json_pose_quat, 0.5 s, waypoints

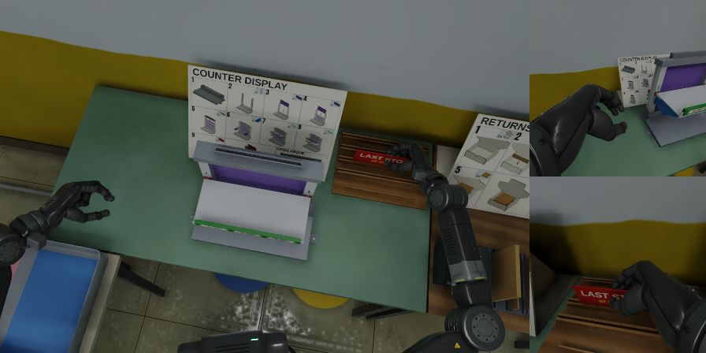R 712 -422 72, 33 57 -75, 93 -34 15, 16, tips 15 31 124, 21 63 125, 4 63 125, -12 63 122, -28 65 109. L 526 316 235, 10 -65 -75, -96 14 -24, 19, tips 15 -30 124, 24 -63 125, 6 -64 125, -10 -40 66, -21 -39 59. Base. Camera 224 -32 1163, 37 -2 -93, -2 -100 2
{"right": {"position": [0.712, -0.422, 0.072], "rotation": [0.141, -0.753, -0.555, -0.326], "gripper": 0.016, "thumb": [0.015, 0.031, 0.124], "index": [0.021, 0.063, 0.125], "middle": [0.004, 0.063, 0.125], "ring": [-0.012, 0.063, 0.122], "little": [-0.028, 0.065, 0.109]}, "left": {"position": [0.526, 0.316, 0.235], "rotation": [0.176, 0.581, -0.734, 0.305], "gripper": 0.019, "thumb": [0.015, -0.030, 0.124], "index": [0.024, -0.063, 0.125], "middle": [0.006, -0.064, 0.125], "ring": [-0.010, -0.040, 0.066], "little": [-0.021, -0.039, 0.059]}, "base": [0.000, 0.000, 0.000]}

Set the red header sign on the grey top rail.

{"right": {"position": [0.712, -0.421, 0.068], "gripper": 0.006, "thumb": [0.015, 0.038, 0.124], "index": [0.021, 0.056, 0.125], "middle": [0.004, 0.056, 0.125]}, "left": {"gripper": 0.020, "thumb": [0.015, -0.029, 0.124], "little": [-0.021, -0.039, 0.060]}}
